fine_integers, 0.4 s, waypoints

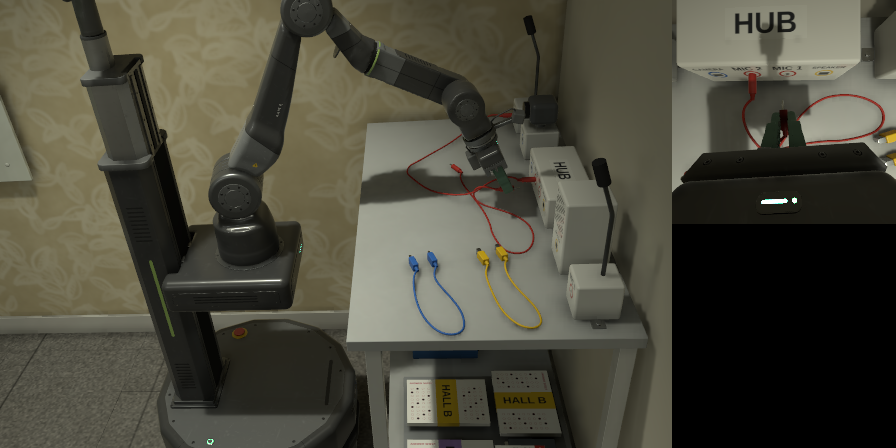R 659 1 57, 43 3 -90, 7 -100 0, 10. Base. Camera 451 -1299 843, -11 83 -55, 99 7 -9
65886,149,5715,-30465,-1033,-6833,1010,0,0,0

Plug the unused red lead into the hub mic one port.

66524,-140,4943,-30635,30,-6854,17,11,-5,-3
